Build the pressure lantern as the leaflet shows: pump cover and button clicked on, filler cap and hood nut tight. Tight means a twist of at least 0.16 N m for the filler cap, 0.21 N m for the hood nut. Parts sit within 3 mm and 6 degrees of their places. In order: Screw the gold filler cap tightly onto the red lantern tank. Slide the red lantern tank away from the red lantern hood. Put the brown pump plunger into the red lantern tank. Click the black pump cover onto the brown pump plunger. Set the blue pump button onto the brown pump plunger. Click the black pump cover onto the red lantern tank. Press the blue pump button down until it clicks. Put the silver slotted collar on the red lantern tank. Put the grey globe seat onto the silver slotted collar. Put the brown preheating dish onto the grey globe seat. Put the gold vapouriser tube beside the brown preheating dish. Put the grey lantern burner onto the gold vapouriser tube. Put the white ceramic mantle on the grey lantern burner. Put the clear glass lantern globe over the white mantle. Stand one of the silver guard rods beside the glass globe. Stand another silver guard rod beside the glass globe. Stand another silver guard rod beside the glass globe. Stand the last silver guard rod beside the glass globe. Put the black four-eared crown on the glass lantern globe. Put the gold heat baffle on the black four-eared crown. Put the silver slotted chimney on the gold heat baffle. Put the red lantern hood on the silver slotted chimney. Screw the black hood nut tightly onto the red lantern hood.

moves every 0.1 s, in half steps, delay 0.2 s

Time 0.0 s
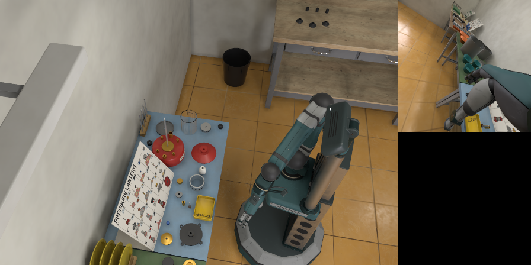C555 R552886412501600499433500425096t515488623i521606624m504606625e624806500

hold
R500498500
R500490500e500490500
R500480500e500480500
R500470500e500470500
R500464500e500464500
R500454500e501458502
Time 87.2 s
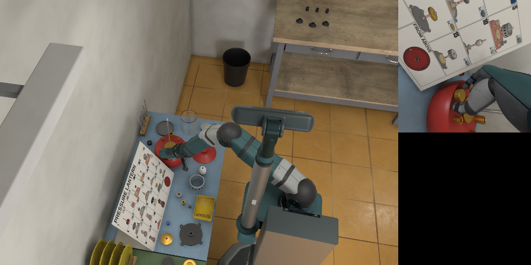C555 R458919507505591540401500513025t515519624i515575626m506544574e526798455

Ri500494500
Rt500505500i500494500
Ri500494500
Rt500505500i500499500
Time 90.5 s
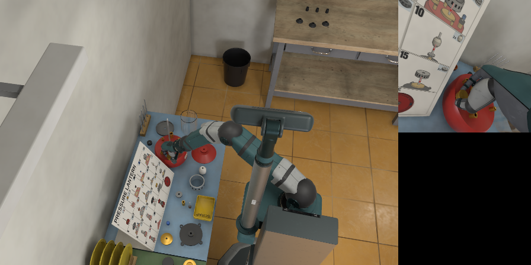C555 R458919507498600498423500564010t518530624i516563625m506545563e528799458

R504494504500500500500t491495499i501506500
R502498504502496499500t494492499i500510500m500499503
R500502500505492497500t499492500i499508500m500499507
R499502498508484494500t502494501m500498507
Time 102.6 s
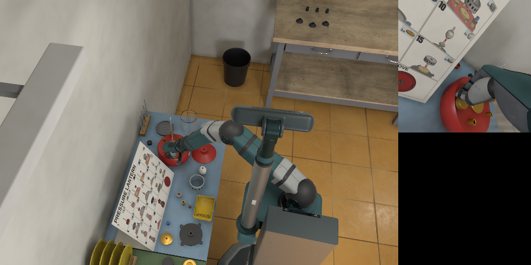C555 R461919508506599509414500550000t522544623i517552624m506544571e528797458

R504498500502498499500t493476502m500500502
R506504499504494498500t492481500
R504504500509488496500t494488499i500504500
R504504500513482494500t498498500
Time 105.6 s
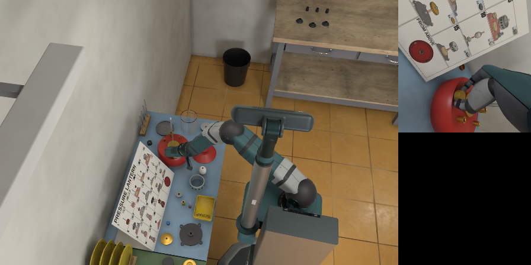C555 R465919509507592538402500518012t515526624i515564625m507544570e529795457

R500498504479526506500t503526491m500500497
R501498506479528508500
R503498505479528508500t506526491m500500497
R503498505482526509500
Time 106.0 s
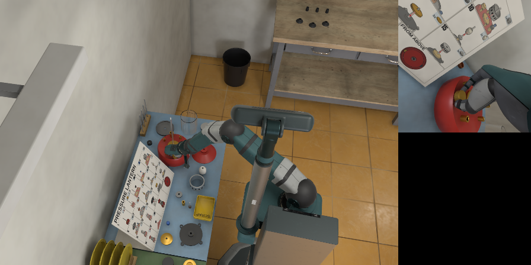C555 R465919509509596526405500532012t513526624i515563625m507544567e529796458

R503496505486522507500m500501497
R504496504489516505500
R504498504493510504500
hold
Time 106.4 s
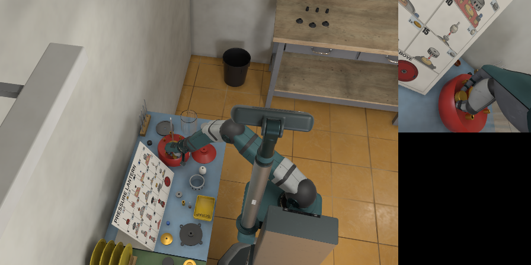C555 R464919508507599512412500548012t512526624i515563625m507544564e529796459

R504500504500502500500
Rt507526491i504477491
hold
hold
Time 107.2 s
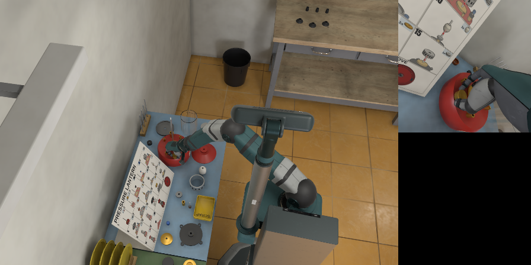C555 R465919509505600508415500553012t516527624i520563625m507545563e530796459

R507500505487524511500t505518495i501485495
R507500505484528512500t503519494i502483493
R507500505483532515500t501521494i502481493
R510500506486532516500t501522492i503478491
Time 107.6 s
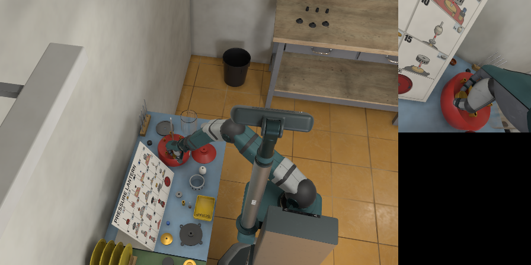C555 R464919509501600501422500562011t518528624i516562625m507545563e530796459

R510500506486530516500t499520493
R509500505486530516500t496516494i503482493
R509500505486530518500t496511496
R511500504487530520500t496512496
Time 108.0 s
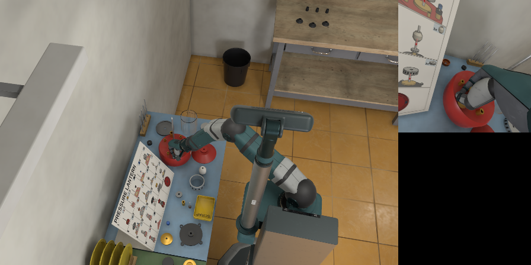C555 R465919509489599491437500577000t522542620i517551621m507545563e531796460

R510502502488528521500t494495504i499504503m499499512
R512502501488528521500t494496503
R512504501489528523500t494498503
R511506499491526522500t495501501i499504500
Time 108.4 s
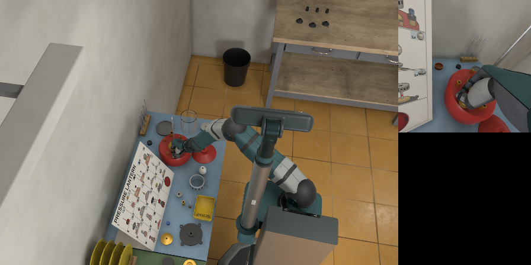C555 R465919509473595487454500589000t521542622i517552623m507544565e532796461

R510506497493522521500t495502501i499504500
R510506497494518519500t495502499i500497499
R509506500496514515500t497511496i502486496m500500497
R507506501496510511500t498519491i504477491
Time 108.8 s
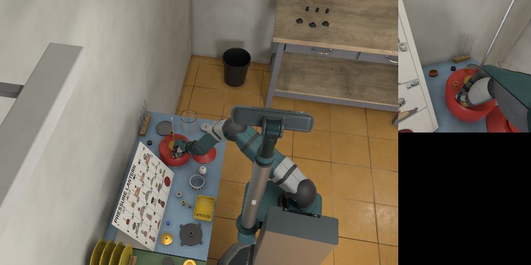C555 R465918509456589487470500596000t520541624i516557625m506544575e532796462

Rt498522489i504476488m500500497
Rt498521490i504477489m500500497
Rt498520490m500500497
Rm500500497
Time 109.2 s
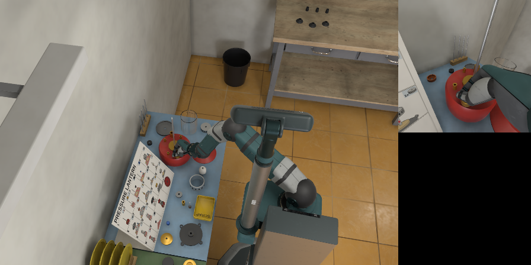C555 R465919510448585488477500597000t520545623i517553625m506544572e532797462

Rm500500497
Ri504477488m500500497
Rm501500497
Rm501500497
Rm500500497
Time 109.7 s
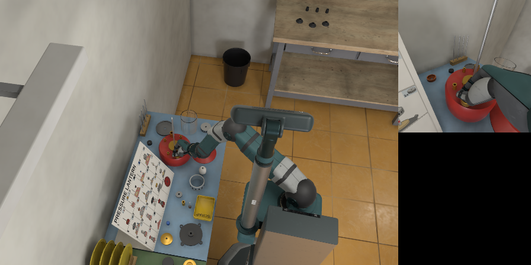C555 R465919510448585488478500597000t521545623i517553625m506544567e532797462

hold
Rm500501498
Ri504478489
R507502496t496509495i502487494m500500502
Rt495489500i500506499m500498505
R507502496t494475502i498520501m500498511
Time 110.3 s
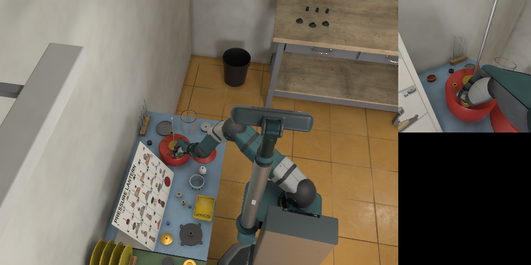C555 R465919510448585488478500597000t521545623i517553625m507545563e532797462

R507500496t495476502i499522501
R505500497500498496500t495477502i499520501
R500502500503494492500t498490500i500507500
R497502499505488487500t499497500i500501500
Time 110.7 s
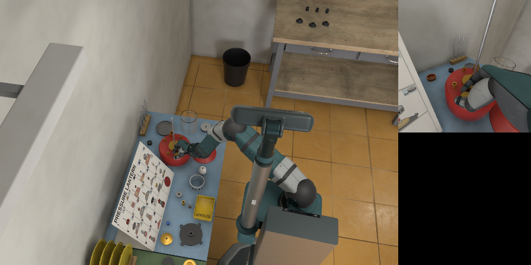C555 R466919509448585488478500597014t517527624i515569626m507543572e532797462

R497500499506482481500t500501500i500498500
R498496501509478478500t500502500
R498496501508474476500
R498496501510472475500
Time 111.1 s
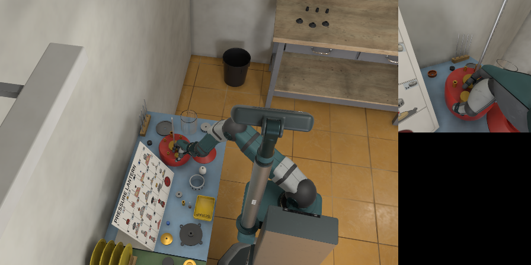C555 R466919509457589487470500595026t515518624i515575625m507543574e532797462

R498498501511472477500
R497498499512472479500
R500498500512470479500
R500498500514470480500
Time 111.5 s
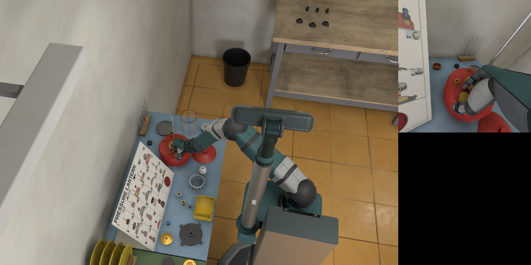C555 R466919510475596487453500588025t515519624i515575625m507543574e532795461

R499500498515468481500
R498500496516468483500
R499498498514470484500
R501498497515470486500
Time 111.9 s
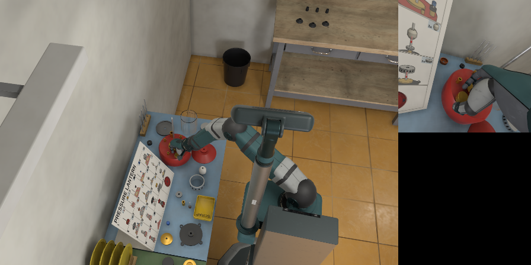C555 R467919510492599493435500576025t515519624i515575625m507543574e532795461

R501500497518468487500
R500500496518468487500
R500500496518468487500
R500500496519470488500
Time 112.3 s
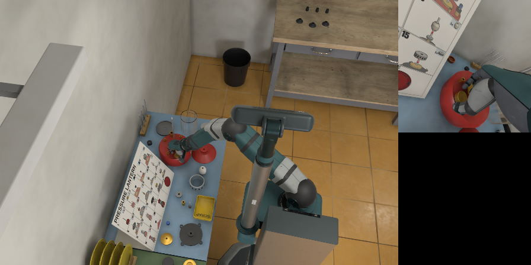C555 R467919510503600504420500559025t515519624i515575625m507543574e531795460

R503500496522470489500
R503500496522470491500
R502500495523470493500
R502500495521474494500
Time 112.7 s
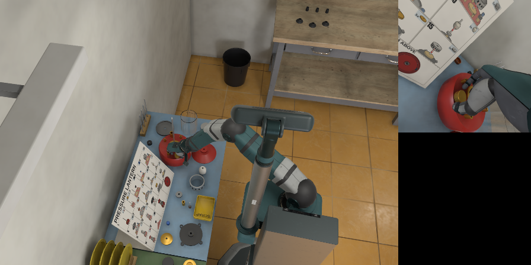C555 R468919510509598519409500540025t515519624i515575625m507543574e530795459

R503500496520478495500
R504500498514484497500
R504502498510490497500
hold
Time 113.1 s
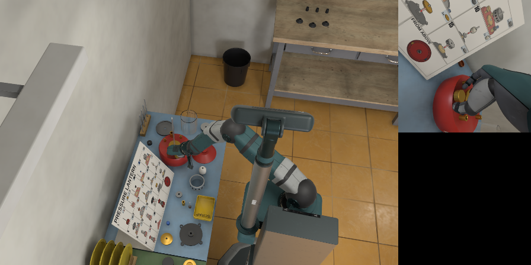C555 R468919509508593535403500522025t515519624i515575625m507543574e530794458

R500500500502498499500
hold
hold
Rt500504500i500495500
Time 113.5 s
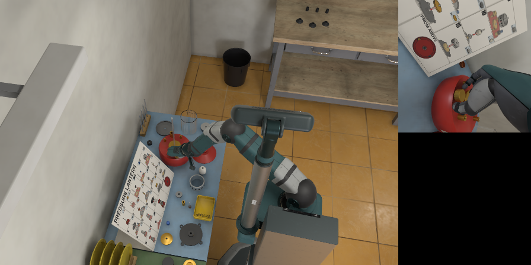C555 R468919509507591540402500517025t515519624i515575625m507543574e530794458

hold
Rt500504500i500495500
Rt500504500i500495500
Rt500504500i500495500
Rt500504500i500495500
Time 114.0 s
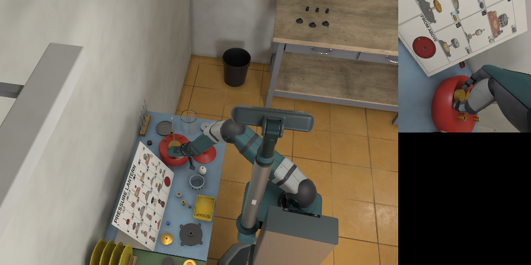C555 R468919509507591540402500517019t515523624i515570625m507543574e530794458

Rt500504500i500497500
Rt500501500
Rt501510498i502489497m500500499
Rt502519494i503479493m500500497
Rt502525491i504474490
R500500500498502501500m500500497
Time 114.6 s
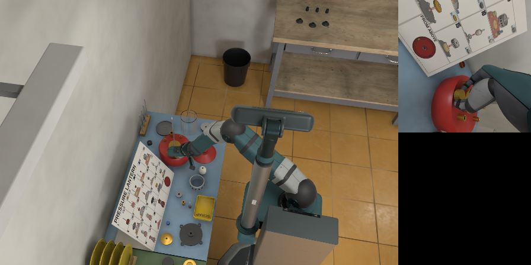C555 R468919509507591540402500518012t515527624i516565625m507543573e530794458

R500498500495506503500t502525492i504474490m500500497
R501498502490512503500m500500497
R499496503486516503500m500500497
R500496504482522504500
R500496504479526506500t504525491m500500497
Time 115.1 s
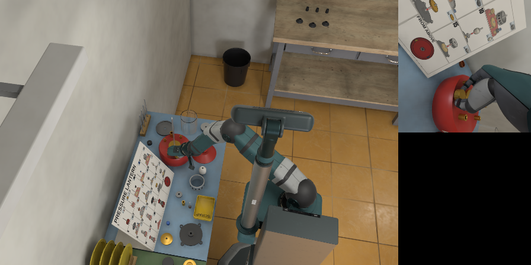C555 R468919509508593536402500522011t515528624i517565625m507543569e530794458

R502498504479528508500
R503498505480528510500t506525491m500500497
R503498505482526509500
R503498505486522507500t509525491m500501498
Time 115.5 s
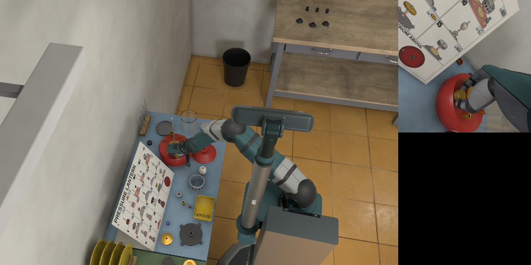C555 R468919509509597522407500538011t512528624i517564625m507543566e530794459

R504498504489516505500
R504498504495510503500
R504498504496506502500
Rt509525491m500501499
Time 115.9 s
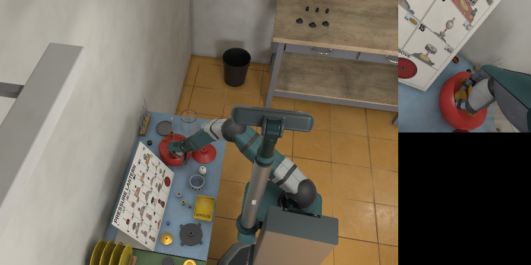C555 R468919509506599510414500551011t513528624i518564625m507544563e531795460

hold
hold
R504498504498502501500
R504498504497506504500
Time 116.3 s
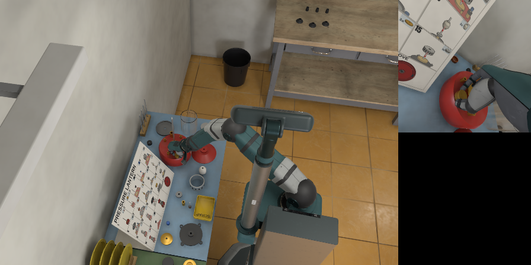C555 R468919509506599508416500553012t514528624i518564625m507545562e531795460

R505498506494514505500
R505498506488520508500
R506500508486526512500t509525491
R509500509485530514500
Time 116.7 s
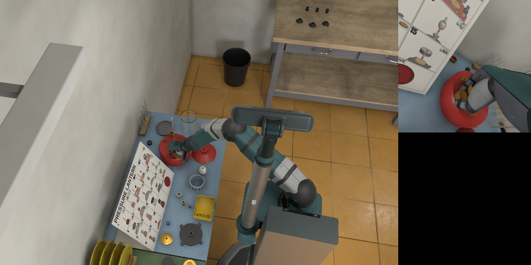C555 R468919509503600505419500558011t515528624i518564625m507545562e531794460

R511500508485530514500t500523492i502478491
R510500506485530514500t494511496i501486494
R509500505486530516500
R510500502486530518500t494510496i501485493
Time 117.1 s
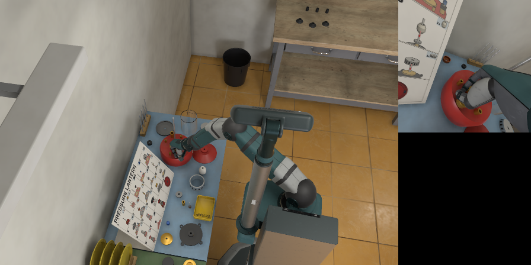C555 R468919510494600494432500574000t525544619i519552622m507545562e532795461

R510502502486528518500t492493504i498511503m499498512
R510502502489528519500t492494505
R509502500490528521500
R511506499488528521500t493498503m500501503
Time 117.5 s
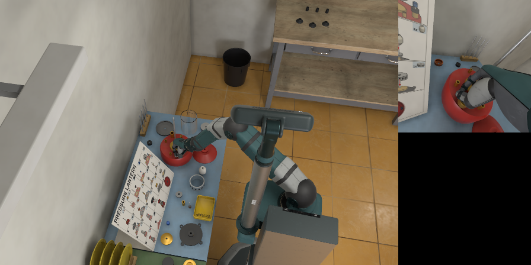C555 R468919510480597488449500586000t523543621i519556624m506543568e533794461

R511508499489526523500t494500501
R513508498491526522500t495503499i501494499
R511508499493522521500t496513494i503484495m500500497
R508508498494518519500t497521489i504476490
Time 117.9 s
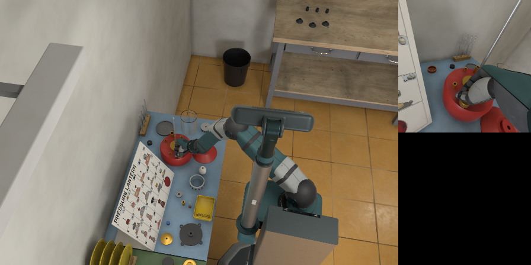C555 R468918510462591487467500594000t521544624i515562625m506544574e533795462

R508506498496514515500i504479491m500500497
R506504499498508510500t497518491m500500497
R504504500500504504500m500500497
Rt495495502i500501501m500500504
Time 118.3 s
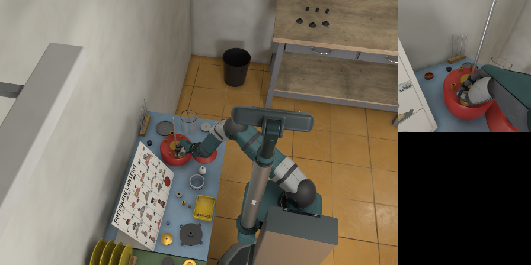C555 R469918510449585489478500598000t521548622i517556624m506544571e533796463

Rt496504498i502492497m500500503
Rt497513494i503483493m500500499
Rt497517491i504479490
Ri504479490
